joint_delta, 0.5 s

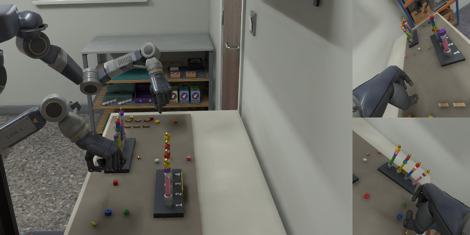R joints -91 -53 99 120 47 -79 19, 423 -318 890, 0 0 -100, 100 1 0, 14, tips 17 26 106, 17 68 108, 7 44 74, -10 40 66, -21 39 59. L joints 38 50 -40 73 66 -94 -57, 545 219 866, 0 0 -100, -37 93 0, 13, tips 15 -27 124, 15 -67 125, 7 -43 74, -10 -40 66, -22 -39 59. Torso joints 529. Base. Camera 631 -1270 1462, -1 92 -39, 100 0 -3

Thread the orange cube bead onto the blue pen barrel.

R501500500501500500500500t500500500m500500500r500500500l500500500 L431618524139537552233501t500500500i500500500m500500500r500499500l500500500 B500500500
